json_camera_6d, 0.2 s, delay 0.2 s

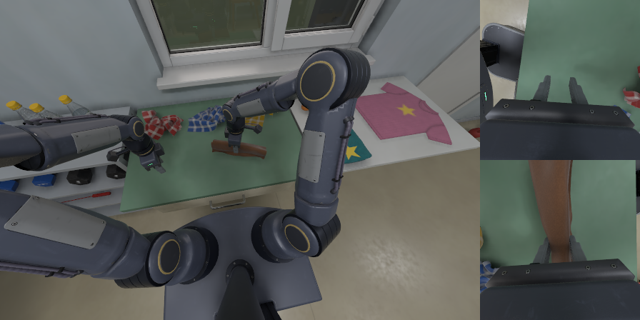R -15 -61 732, 0 50 87, -14 86 -49, 35. L -312 23 631, 0 50 87, -43 -79 45, 36. Base. Head -10 60. Camera 1432, 0 -50 -87
{"right": {"position": [-0.015, -0.061, 0.732], "rotation": [0.991, 0.117, -0.070, -0.137, 0.861, -0.490], "gripper": 0.035}, "left": {"position": [-0.312, 0.023, 0.631], "rotation": [-0.905, 0.369, -0.212, -0.425, -0.786, 0.448], "gripper": 0.036}, "base": [0.000, 0.000, 0.000], "head": [-0.178, 1.051]}

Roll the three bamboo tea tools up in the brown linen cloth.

{"right": {"position": [-0.068, -0.051, 0.736], "rotation": [0.998, -0.060, 0.028, 0.066, 0.866, -0.496], "gripper": 0.032}, "left": {"position": [-0.312, 0.023, 0.631], "rotation": [-0.905, 0.369, -0.212, -0.425, -0.786, 0.449], "gripper": 0.036}, "base": [0.000, 0.000, 0.000], "head": [-0.178, 1.051]}
